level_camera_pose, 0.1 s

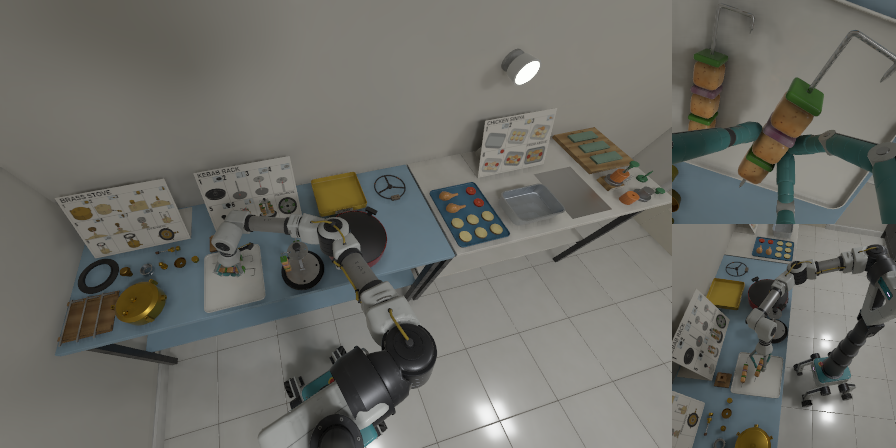R -435 1051 425, -27 96 -3, 6 -1 -100, 17, tips 0 -27 200, 5 6 197, -8 6 197. Base. Camera 1131, 0 85 53, 100 0 0
R391763356473596497506499400017t500500500i500500500m500500500 B500500500

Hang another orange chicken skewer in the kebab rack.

R398760352482598501487499401002t500522493i500484496m498487498
